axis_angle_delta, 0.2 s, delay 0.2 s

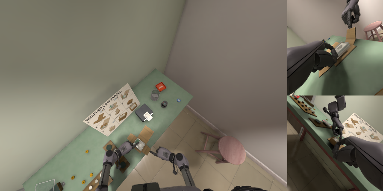R 97 -113 883, 12 25 -96, 43 86 28, 0, tips 33 78 94, 27 111 121, 5 40 64, -11 38 58, -27 36 55. L 170 100 862, 19 -32 -93, -47 80 -38, 0, tips 33 -78 94, 27 -112 121, 5 -41 64, -11 -37 59, -27 -36 55. Base. Camera 219 -6 1834, 40 -4 -91, -9 -100 0

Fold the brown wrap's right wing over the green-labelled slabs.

right position: 3.3 2.2 1.5; rotation: 0.18 -0.10 0.98 7.9; thumb: 0.0 -0.1 0.0; index: 0.0 0.0 0.0; middle: 0.0 0.0 0.0; ring: 0.0 0.0 0.0; little: 0.0 0.0 0.0
left position: -0.4 0.2 -0.7; rotation: 0.92 0.37 -0.13 2.1; thumb: 0.0 0.0 0.0; index: -0.2 2.0 0.5; middle: 0.0 0.0 0.0; ring: 0.0 0.0 0.0; little: 0.0 0.0 0.0
base: 0.0 0.0 0.0
